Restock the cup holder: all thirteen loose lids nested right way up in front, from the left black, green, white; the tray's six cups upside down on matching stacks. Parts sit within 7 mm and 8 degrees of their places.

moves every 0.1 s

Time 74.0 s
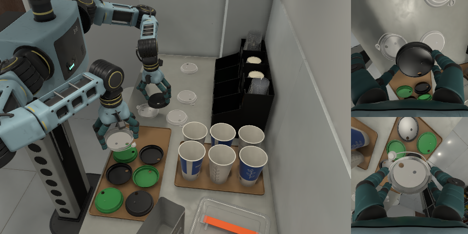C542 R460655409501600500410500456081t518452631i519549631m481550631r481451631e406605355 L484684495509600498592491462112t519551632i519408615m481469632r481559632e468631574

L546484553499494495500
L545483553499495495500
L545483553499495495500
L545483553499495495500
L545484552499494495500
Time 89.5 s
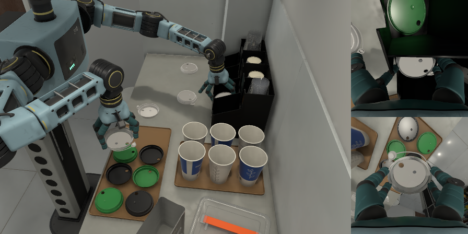C542 R460655409501600499410500456081t519452632i519549632m481549631r481451631e406605355 L553692504518598498596482477112t519551631i519408615m481468632r481560631e478629545

L499519500
hold
hold
L498501502
hold
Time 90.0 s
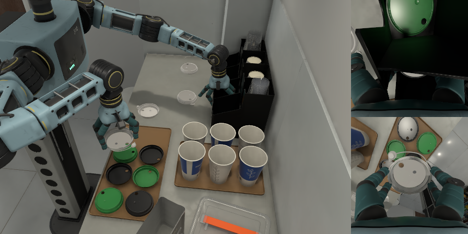C542 R460655409501600500410500456081t519452632i519549632m481549631r481451631e406605355 L553697503514599498596486477112t519551631i519408615m481468632r481560631e478630540

hold
Lt500505500m500489500r500503500
Lt500508500m500483499r500502501
L498499501t500509499m500482499
Lt500502500m500493499r500502500
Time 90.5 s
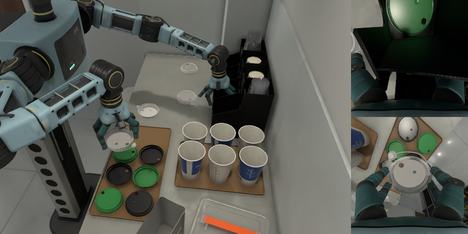C542 R460655409501600500410500456081t519452632i519549632m481549631r481451631e406605355 L553697503514599498596486477112t519559631i519408615m481455632r481562631e478630539

Lt500498500m500503499
Lt500496500m500507500
Lm500506500
hold
hold
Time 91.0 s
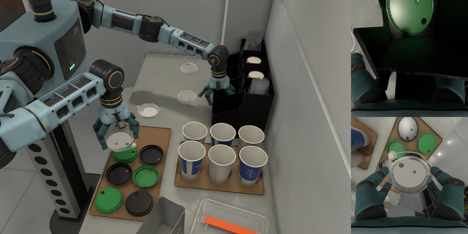C542 R460655409501600500410500456081t519452632i519549632m481549631r481451631e406605355 L553697503514599498596486477112t519556631i519408615m481459632r481563631e478630539

hold
L497486501500500497500
L495472501499500493500
L494457502498500489500
L493447502498500487500
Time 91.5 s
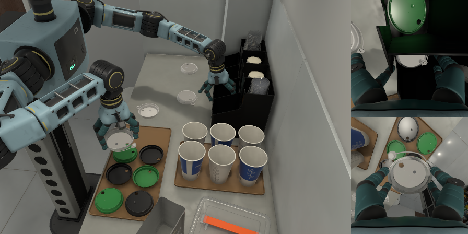C542 R460655409501600500410500456081t519452632i519549632m481549631r481451631e406605355 L553690503520598498595480477112t519556631i519408615m481460632r481563631e478629547

L492442500498500490500
L491442496
L488451490
L485462487
L487476489500500500500
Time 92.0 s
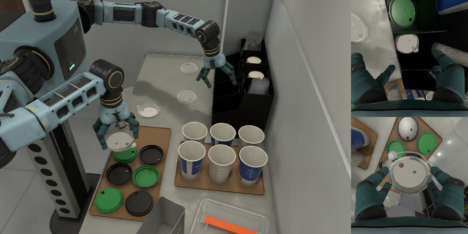C542 R460655409501600500410500456081t519452632i519549632m481549631r481451631e406605355 L548669500529596496593471478112t519556631i519408615m481460632r481563631e478622556

hold
hold
hold
hold
hold
hold
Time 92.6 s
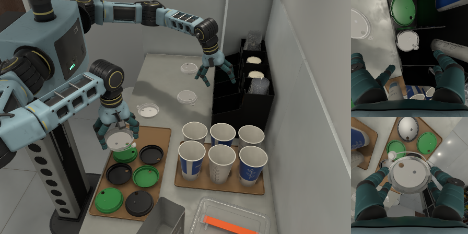C542 R460655409501600500410500456081t519452632i519549632m481549631r481451631e406605355 L547667499529596496593471478112t519556631i519408615m481460632r481563631e478621556

L483496503
L468495507
L455501518501503503500
L450512529502508507500
L454525540504512512500
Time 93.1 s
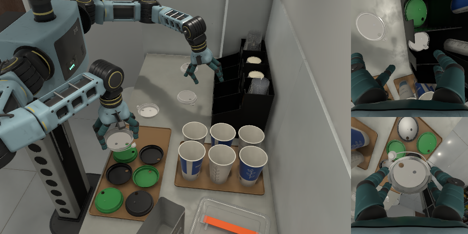C542 R460655409501600500410500456081t519452632i519549632m481549631r481451631e406605355 L534668505526597496593474473112t519556631i519408615m481460632r481563631e474623566

L460536547505516515500
L466543551505517516500
L469545551505518516500
L473540545504516515500
L478532537503513512500
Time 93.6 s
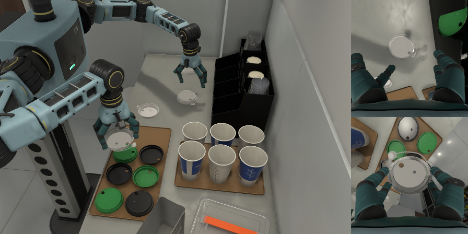C542 R460655409501600500410500456081t519452632i519549632m481549631r481451631e406605355 L522683522507600499588493453112t519556631i519408615m481460632r481563631e466627579

L485521524501509508500
hold
L496504505
hold
hold
hold
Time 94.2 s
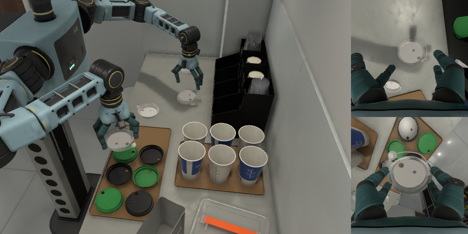C542 R460655409501600500410500456081t519452632i519549632m481549631r481451631e406605355 L518688528500600499584500446112t519556631i519408615m481460632r481563631e463628582

L494513501501497500500
L489526502501494500500
L488536502501493500500
L491538502
L495534501500497500500
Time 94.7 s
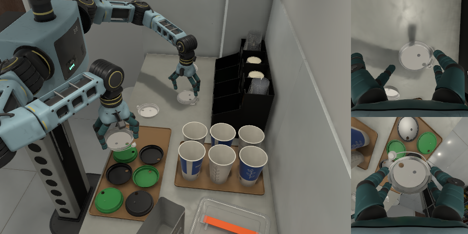C542 R460655409501600500410500456081t519452632i519549632m481549631r481451631e406605355 L515699529500600501588501452112t519556631i519408615m481460632r481563631e462631582

L497527500
L498517500
hold
hold
hold
hold
